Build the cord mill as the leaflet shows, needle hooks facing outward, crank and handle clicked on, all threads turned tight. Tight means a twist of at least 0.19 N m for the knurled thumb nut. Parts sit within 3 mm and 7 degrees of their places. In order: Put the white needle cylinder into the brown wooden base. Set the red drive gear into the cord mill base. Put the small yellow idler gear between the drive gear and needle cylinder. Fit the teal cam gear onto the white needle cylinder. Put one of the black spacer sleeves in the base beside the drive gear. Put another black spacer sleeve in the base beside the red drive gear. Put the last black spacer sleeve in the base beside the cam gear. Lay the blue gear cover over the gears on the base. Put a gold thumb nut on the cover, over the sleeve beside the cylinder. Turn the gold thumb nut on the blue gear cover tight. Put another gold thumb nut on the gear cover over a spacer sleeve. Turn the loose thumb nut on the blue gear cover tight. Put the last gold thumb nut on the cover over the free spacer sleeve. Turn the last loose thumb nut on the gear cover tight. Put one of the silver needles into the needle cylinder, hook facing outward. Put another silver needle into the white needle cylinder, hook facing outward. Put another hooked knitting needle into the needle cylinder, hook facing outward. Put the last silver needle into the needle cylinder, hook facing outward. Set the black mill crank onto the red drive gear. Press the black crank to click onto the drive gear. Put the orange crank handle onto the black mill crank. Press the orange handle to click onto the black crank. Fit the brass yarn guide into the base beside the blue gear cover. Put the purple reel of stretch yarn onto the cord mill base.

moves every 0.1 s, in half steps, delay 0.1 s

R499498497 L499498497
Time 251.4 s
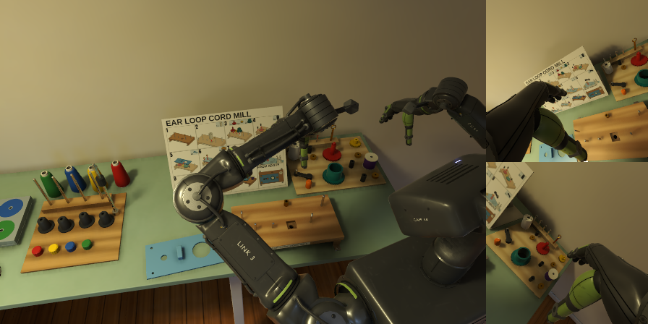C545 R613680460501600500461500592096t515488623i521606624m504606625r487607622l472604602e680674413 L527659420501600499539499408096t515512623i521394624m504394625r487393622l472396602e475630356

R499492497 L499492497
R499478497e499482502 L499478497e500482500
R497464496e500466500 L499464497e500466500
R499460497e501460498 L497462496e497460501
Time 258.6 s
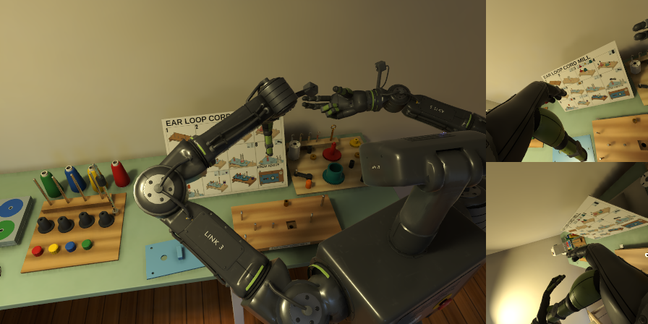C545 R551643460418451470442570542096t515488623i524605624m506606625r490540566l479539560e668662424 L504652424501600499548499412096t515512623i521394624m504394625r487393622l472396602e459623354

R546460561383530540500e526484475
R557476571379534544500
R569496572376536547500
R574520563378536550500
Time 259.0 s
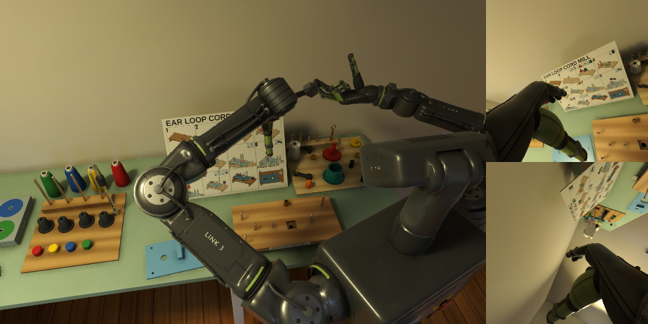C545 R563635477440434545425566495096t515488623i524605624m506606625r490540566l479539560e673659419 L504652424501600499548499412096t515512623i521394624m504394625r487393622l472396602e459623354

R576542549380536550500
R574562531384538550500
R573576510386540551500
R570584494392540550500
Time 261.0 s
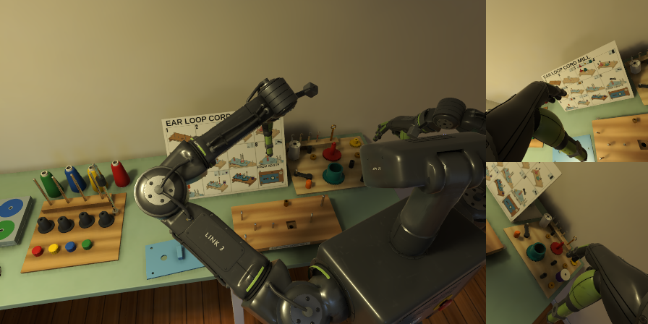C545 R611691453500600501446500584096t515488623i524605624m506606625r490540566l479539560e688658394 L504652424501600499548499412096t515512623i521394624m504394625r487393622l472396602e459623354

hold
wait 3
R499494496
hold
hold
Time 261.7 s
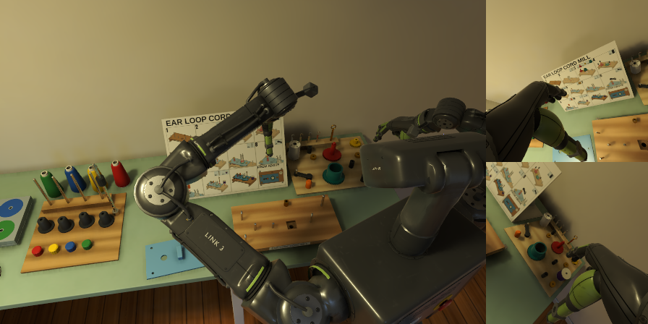C545 R611691452500600500446500584096t515488623i524605624m506606625r490540566l479539560e688658394 L504652424501600499548499412096t515512623i521394624m504394625r487393622l472396602e459623354

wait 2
Li498500500m500512501r500507501l500501501
Li496500500m500543488r500533498l502518507
Li495500500m501559464r502562474l505549500
Lm502545454r502556453l507563474
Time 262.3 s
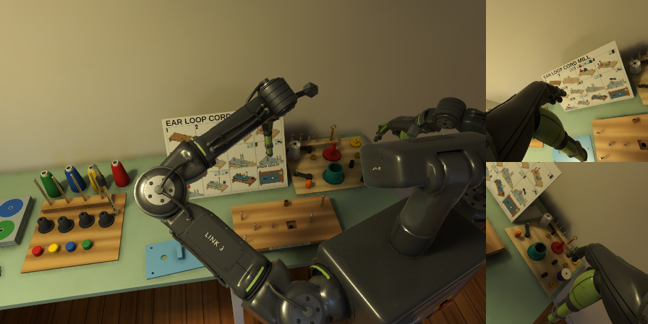C545 R611691452500600500446500584096t515488623i524605624m506606625r490540566l479539560e688658394 L504652424501600499548499412095t515512623i519394624m504410625r487404623l472400604e459623354

Li498500500m502521465r503532451l505545454
Ll503517458
Lm501502493r500501490
Lm500500495l501500496
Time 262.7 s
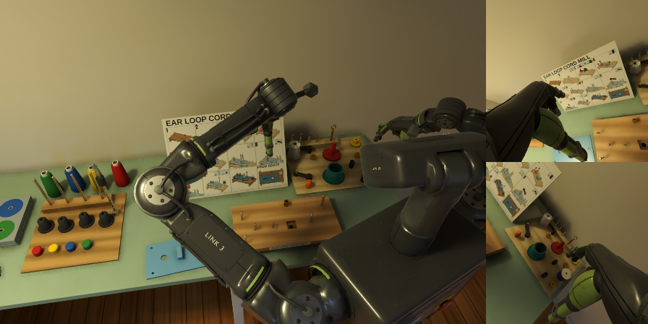C545 R611691452500600500446500584096t515488623i524605624m506606625r490540566l479539560e688658394 L504652424501600499548499412072t515512623i516395624m506456579r490460572l478462567e459623354

R490496503t500510501i500486501m500489500 L491498495500506500500t500490501i500510501r500499496l501499498
R474492515500496500500t500512501i500485501m500488500 L475498488500518500500t500488501i500511501
R453498530500492500500t500513501i500487500m500488500 L454508479500532498500t500486501i500513501l500499498
R433514545500490500500t500512500i500490500m500488500 L433528472500548498500t500488500i500513500
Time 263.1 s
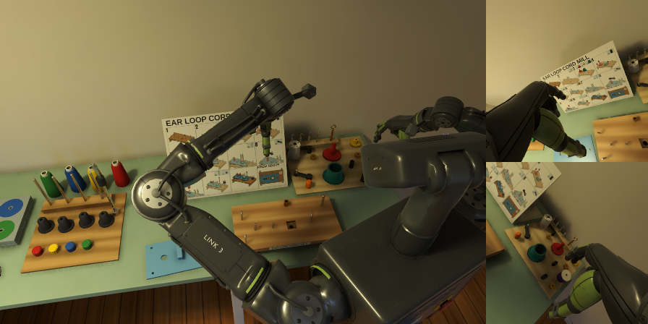C545 R609691454500600500445500584085t515496624i524594626m506598625r490540566l479539560e687657397 L502652423500600499543499410060t515504624i516403625m506456574r490460567l479461560e456625352

R420530555500490500500t500511500i500495500m500489500 L420544469500558500500t500487500i500514500
R417538557500488500500t500505500i500495500m500495500 L418550466500560500500t500487500i500512500
R419538557502488502500i499500500 L422552467500562500500t500488500i500512500
R422536556502488502500t500508500i500495500m500496500r500500499l500500499 L424550465500562500500t500490500i500512500
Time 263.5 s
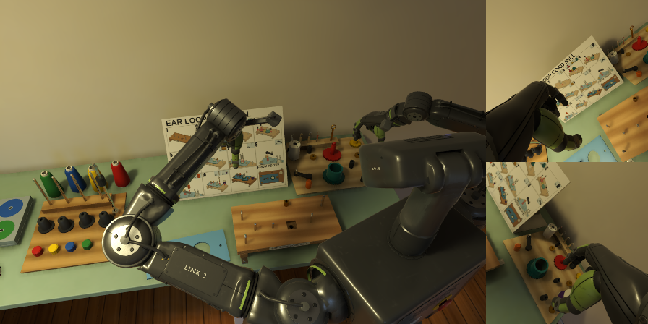C545 R593696465501600499439501579062t515508624i524585625m506586625r490540566l479539560e677655414 L486660417501600499505499400037t515489624i516419625m506456574r490460566l479461560e444639336

R422538556502488500500t500502500i500499500m500497500l501500500e432498567 L422550465500562500500t500491500i500510500e481548433
R419538557502488500500t500510499i500494499m500494499l500500499e426500564 L420550467500562500500t500492500i500505500
R419536557502488500500t500498500i500501500m501500500l500500501e423506558 L420552467500562500500t500498499i500504499
R419538557502488502500e422510552 L420552467500562500500t501484496i502519495m500500498r500500498l500500498
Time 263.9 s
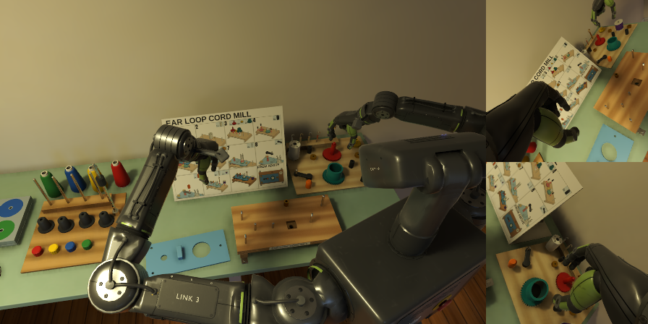C545 R576705478500600499432501573055t515513624i524582625m506583625r490540566l479539559e662655429 L469672410501600499460500408019t515478624i516431625m506456574r490460566l479461560e439650322

R421538558502488502500 L422552467500562500500t500496499i500505499m500500499r501500500l500501500
R421538558502488500500m500501500 L422550467500562500500t501484496i501513496m500500498r500500498l500500498
R421536558502488500500 L424550467500560500500t499506502i498489503m500500501r500500501l500500501
R423538558502488502500 L426552469502558502500
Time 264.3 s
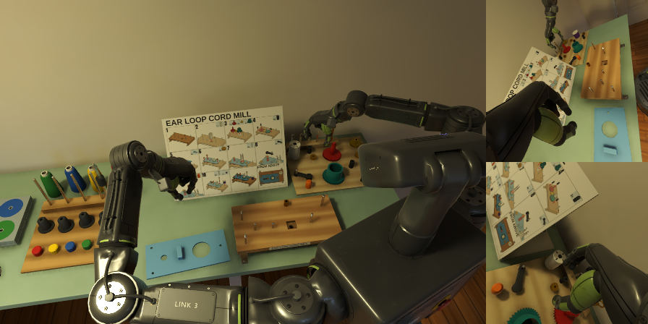C545 R558714490500600499425501567057t515511624i524583625m507583625r490540566l478539560e644658440 L452683403501600499424500435004t516468622i516441623m506456573r490460565l478461559e439657320

R435542549502490502500r500500501 L437554473502552502500
R455542534502494500500 L458548480500536500500
R475532521 L479534489500520502500l501500500
R493516507 L493516495500508502500
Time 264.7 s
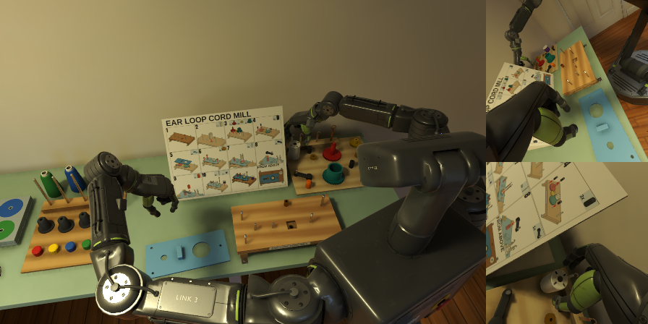C545 R544723501500600499421501561058t515510624i524583625m507583625r490540566l478539560e625664444 L438695397501600500406501466015t515474624i515432626m506456574r490460566l478461559e439661325

R502502500
hold
hold
hold
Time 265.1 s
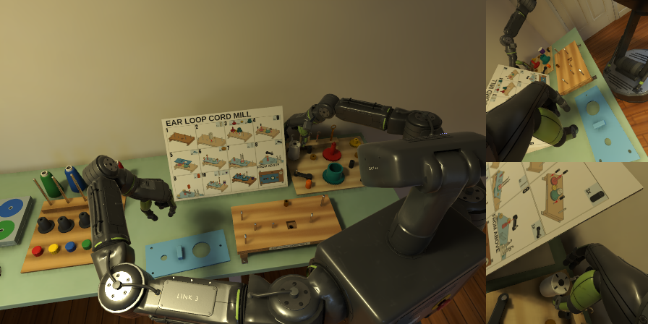C545 R542726502500600500421500561058t515510624i524583625m507583625r490540566l478539560e623666444 L437697396501600499405501469015t515474624i515432626m506456574r490460566l479461559e440661326

hold
R502498500 L502496498
R504498501
hold
L502496498
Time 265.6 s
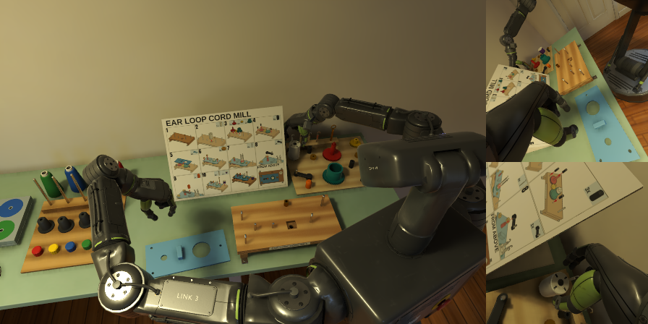C545 R543726502500600500421500561058t515510624i524583625m507583625r490540566l478539560e623666444 L437697397501600499405500469015t515474624i515432626m506456574r490460566l479461559e440661326

hold
R502498498500498500500
R502512498
R504528499t500505500i500495500m500495500e494508499
R504532499
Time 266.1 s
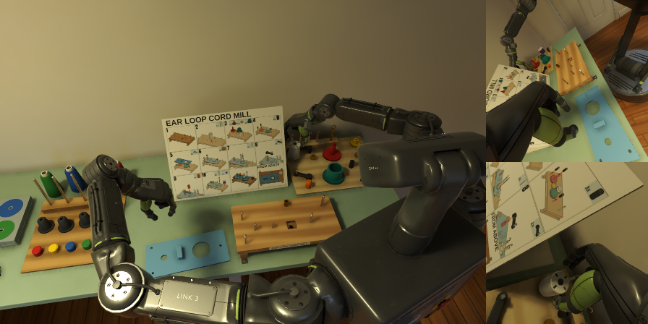C545 R543727502500600500420500560058t515510624i524583625m507583625r490540566l478539560e623667444 L437697397501600499405500469015t515474624i515432626m506456574r490460566l479461559e440661326

R502524498i500495500m500495500
R502514498t500504500i500495500m500495500
R502504498t500504500i500495500m500495500
Rt500504500i500495500m500495500
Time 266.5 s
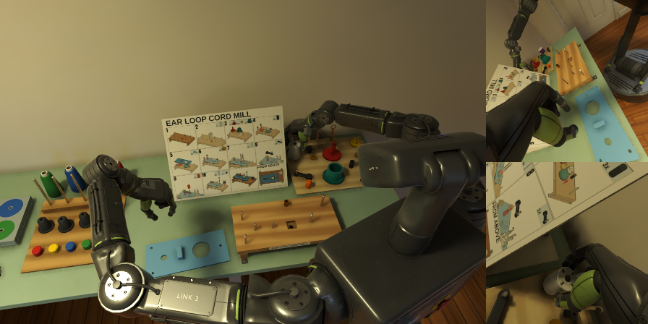C545 R543733502500600500420500560047t515515625i524577626m507578625r490540566l478539560e622668444 L437697397501600499405500469015t515474624i515432626m506456574r490460566l479461559e440661326

Rt500504500i500495500m500495500
Rt500504500i500495500m500495500
Ri500498499m500499499l500500499
Rt501513498i499495499m500496498r500501498l501500498
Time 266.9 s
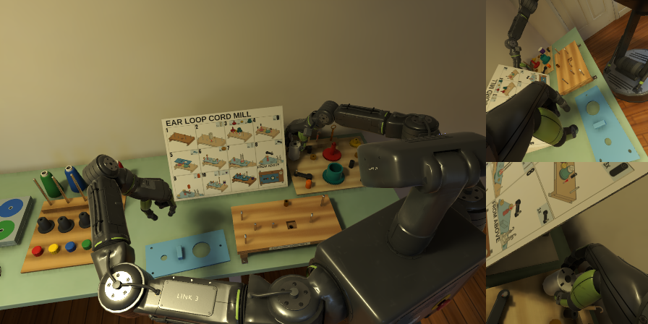C545 R543733502500600500420500560039t515518625i524572626m507572626r490540566l478539560e622668444 L437697397501600499405500469015t515474624i515432626m506456574r490460566l479461559e440661326

Rt502522495i499491498m499492497r500500497l501500497
Rt502524494i499489498m499490497
Rt502524494i499487497m499488497r500500497l501500497
Rt501523494m500487497r500500497
Rr500500497l501500498
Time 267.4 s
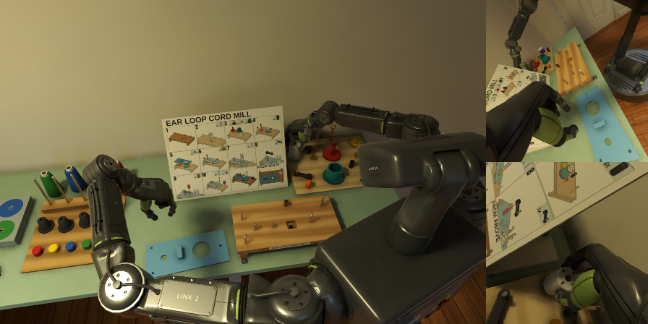C545 R543733502500600500420500560037t515521624i524572625m506573625r490540563l479539557e623668444 L437697397501600499405500469015t515474624i515432626m506456574r490460566l479461559e440661326

Rr500500497l500500498
hold
R500486498i498487497r500500497l500500498
R500460498
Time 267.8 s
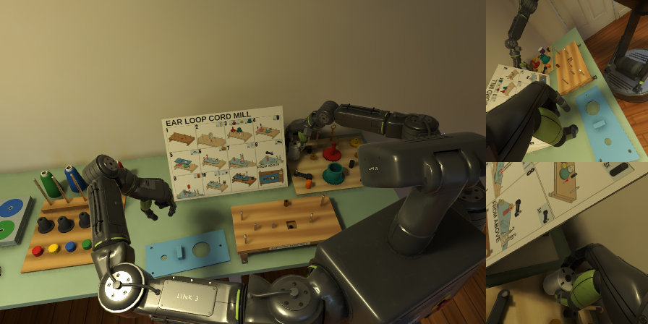C545 R543733502500600500420500560037t515520624i524572625m506572625r490540560l479539554e623668444 L437697397501600499405500469015t515474624i515432626m506456574r490460566l479461559e440661326

R502430500
R502402498r500501498l500501499
R501390496e506448503
R501386496 Le499492504
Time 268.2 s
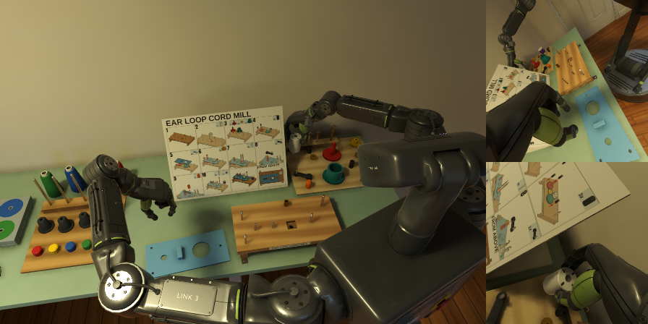C545 R543720502500600500420500560037t515520624i524572625m506572626r491540558l479539553e624663444 L437697397501600499405500469015t515474624i515432626m506456574r490460566l479461559e440661326

R502386498498500500500r499501499l500501499
R501384496
R501398480
R497412451500504500500m500488496r500502499l500501499
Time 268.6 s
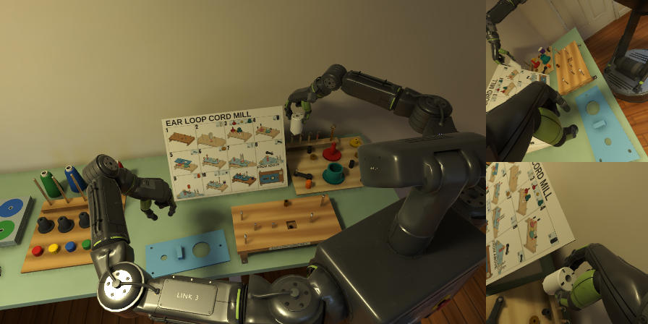C545 R543696502500600499420500560037t515520624i524572625m506572626r490541556l478541551e625652445 L437697397501600499405500469015t515474624i515432626m506456574r490460566l479461559e439660326

R493438422500508500500
R490470402500510500500
R489492393500512500500
R487498391500512500500e515482494
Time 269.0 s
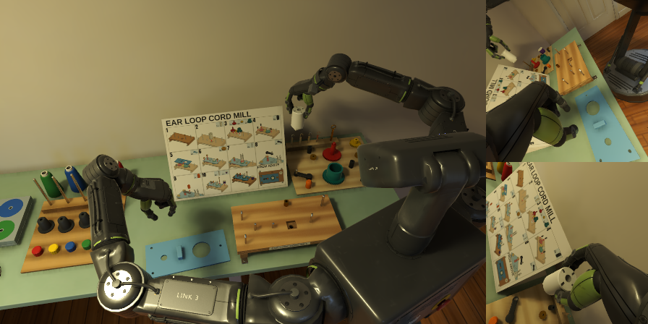C545 R541683487500600500423500564037t515520624i524572625m507572626r490543556l478542551e630645443 L437697396501600499405500469015t515474624i515432626m506456574r490460566l479461559e439660326

R487498389498510500500e507480495
R488498387498510500500e496482497
R487498389498512500500e488484500
R487498389500512500500e480480501
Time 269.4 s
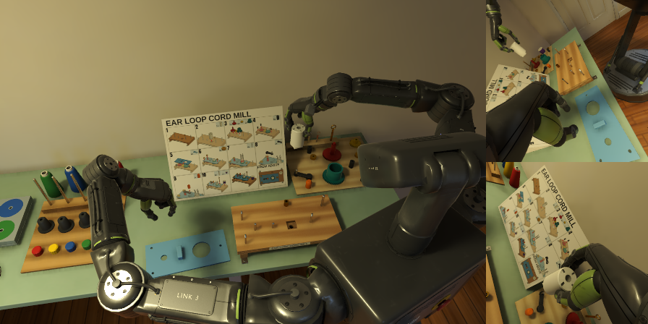C545 R538683464500600500429500570037t515520624i524572625m507572626r490543556l478542551e633641442 L437697397501600499405500469015t515474624i515432626m506456574r490460566l479461559e439660326

R487498389500510500500
R487498389498510500500
R487498389498512500500
R487500389498512500500
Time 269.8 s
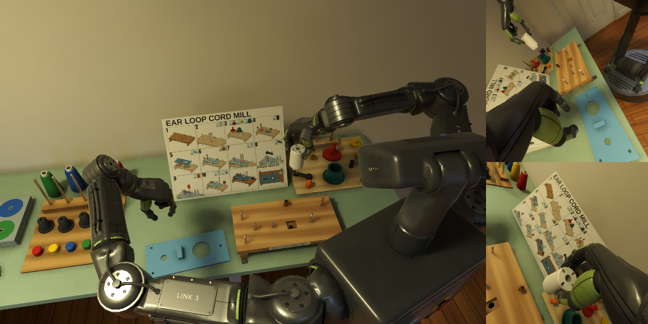C545 R535683440500600500435500576037t515520624i524572625m507572626r490543556l478542551e626637442 L437697397501600499405500469015t515474624i515432626m506456574r490460566l479461559e440660326

R488518397498510500500e428478498
R491548418498508500500e428496498
R496578445500506500500
R500596474
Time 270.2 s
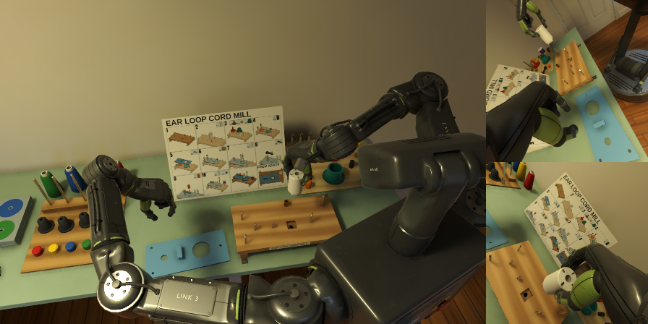C545 R532688419500600500441500581037t515520624i524572625m507572626r490543556l478542551e611633442 L437697396501600499405500469015t515474624i515432626m506456574r490460566l479461559e440660326

R503604494498500500500
R504602501e483562508
R504588501e485554504
R502566498e488542502
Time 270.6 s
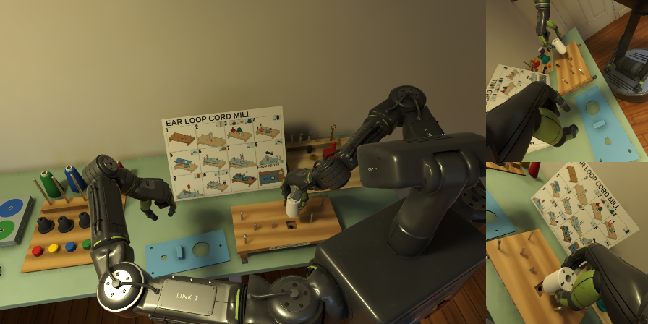C545 R532710415500600499442501581037t515520624i524572625m507572626r490543556l478542551e604646444 L437697397501600499405500469015t515474624i515432626m506456574r490460566l479461559e440660326

R502540498
R502516500
hold
hold
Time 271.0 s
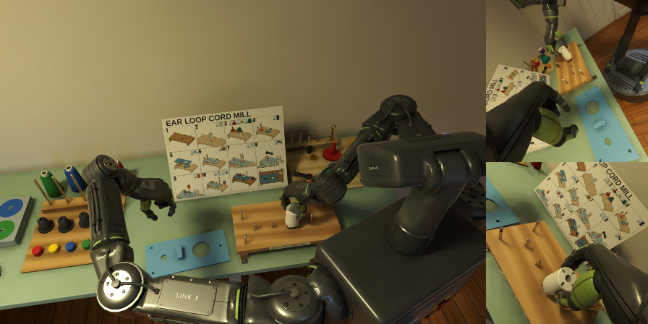C545 R532720415500600499442501581037t515520624i524572625m507572626r490543556l478542551e603652445 L437697396501600499405500469015t515474624i515432626m506456574r490460566l479461559e439660326

R502496498
hold
hold
R504502501502500500500
R504508503504500499500
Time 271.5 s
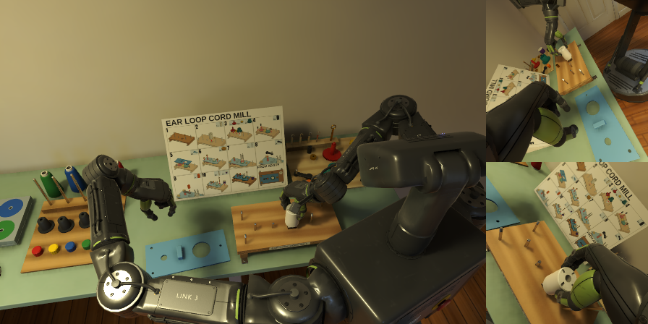C545 R532720415500600499442501581037t515520624i524572625m507572626r490543556l478542551e603652445 L437697396501600499405500469015t515474624i515432626m506456574r490460566l479461559e440660326

R504510501504500499500
R502510500
R502510500
R502510500
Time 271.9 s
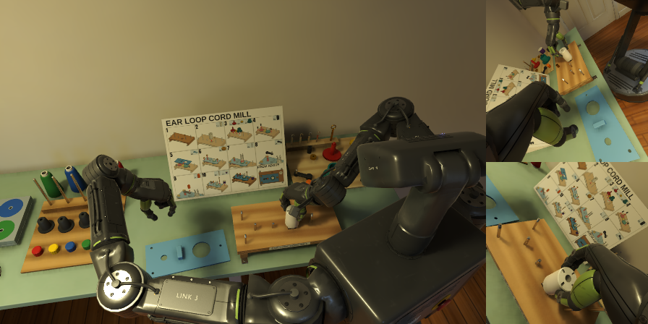C545 R532723416501600502442499581037t515520624i524572625m507572626r490543556l478542551e602653444 L437697397501600499405500469015t515474624i515432626m506456574r490460566l479461559e440660326

R504512499
R504514499
R502510500
hold
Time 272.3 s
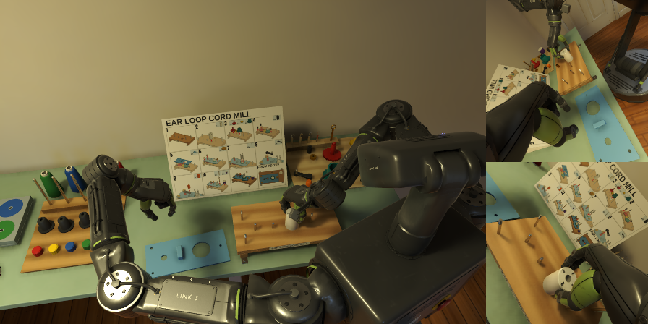C545 R532726416501600502442499581037t515520624i524572625m507572625r490543556l478542551e601656444 L437697397501600499405500469015t515474624i515432626m506456574r490460566l479461559e440660326

hold
Rt502519496i499490498m499490497
Rt501507499i500496499m500496499
Rt500499500i500501500m500501500
Rt500497500i500503500m500503500
Rt500496500i500505500m500505500
Rt500492500i500510500m500510500r500499502l500499501
Rt500494500i500507500m500508500r500498506l501498505
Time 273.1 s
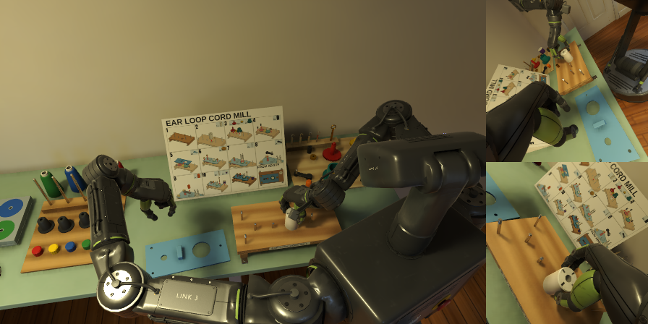C545 R532726416501600502442499581043t515517625i524575625m506575626r490543556l478542551e601656444 L437697397501600499405500469015t515474624i515432626m506456574r490460566l479461559e440660326

R502498498m500504500r500499504l500498504
Rr500499507l501499506
hold
Rr500499505l501500504
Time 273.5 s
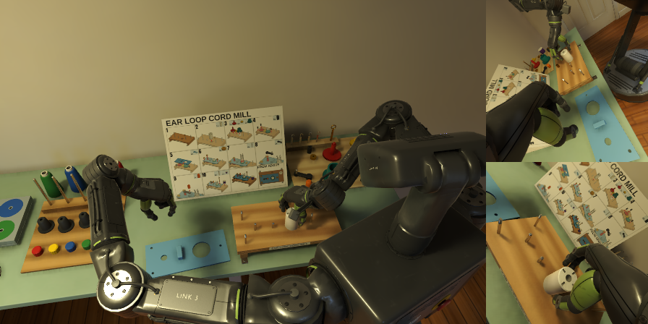C545 R532726416501600502442499581056t515511625i524582625m506582626r490541561l478540555e601656444 L437697397501600499405500469015t515474624i515432626m506456574r490460566l479461559e440660326

Rt500501500r500500502l500500502
Rr500500501
Rr500500501
hold
R502496498
R502476498
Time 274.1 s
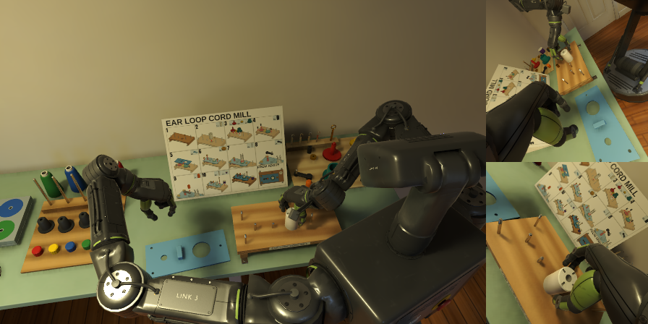C545 R532726416501600502442499581055t515512625i524582625m506582626r490540566l478539559e601656444 L437697397501600499405500469015t515474624i515432626m506456574r490460566l479461559e440660326

R504454501
R512454516e524462501
R522466533500498500500t500505500i500495500m500495500
R536482560500496500500t500504500m500494500
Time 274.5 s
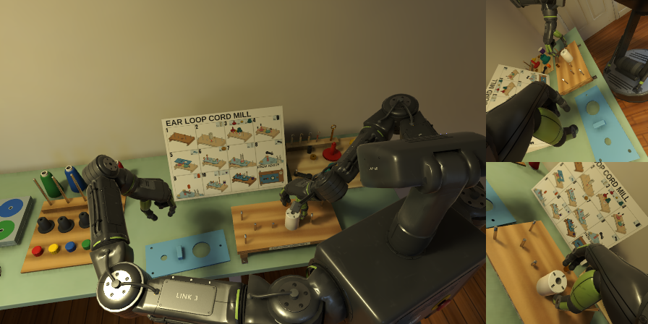C545 R534718418501600502442499581055t515512625i524582625m506582626r490540566l478539559e604651445 L437697396501600499405500469015t515474624i515432626m506456574r490460566l479461559e440660326

R549494582500494502500t500507499i499497500m500497499r500500499
R556502593500494502500t500503500i500497500m500496500r499500500
R556504593500494500500t500504500i500495500m500495500r499500500e603498484
R554504592500494500500t500503500r500500501e592494479
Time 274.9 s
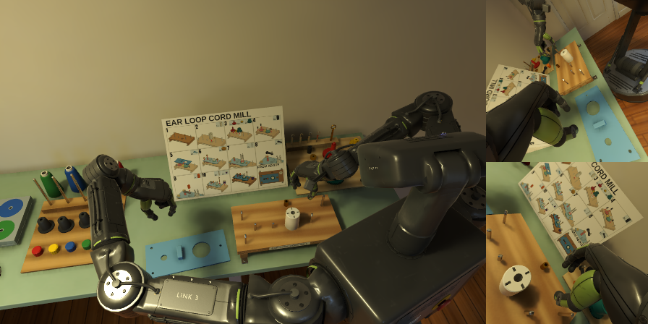C545 R544718435500600501438499579043t515518624i524576625m506576625r490540566l478539559e625650444 L437697397501600499405500469015t515474624i515432626m506456574r490460566l479461559e440660326

R552504592500494500500t500504500i500495500m500495500
R554504592500494500500t500504500
R554504592500494500500t500502500r500500499
R556504593500494502500t501511498i499494499m500494498r500500497l501500499e547500478
